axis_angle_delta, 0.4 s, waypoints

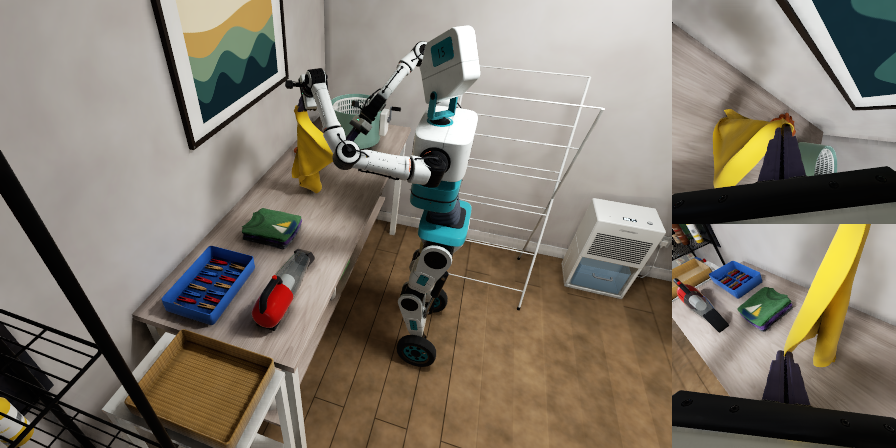R 470 30 263, 45 54 -71, 59 -78 -22, 2. L 632 73 454, 51 -51 -69, 41 -56 72, 2. Base. Camera -74 1512 1111, 28 -73 -62, -93 -35 0

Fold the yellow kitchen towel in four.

right position: -2.9 0.3 2.0; rotation: 0.20 0.93 -0.31 10.8; gripper: 0.0
left position: -0.5 0.3 0.0; rotation: -0.09 0.05 -0.99 5.7; gripper: 0.0
base: 0.0 0.0 0.0
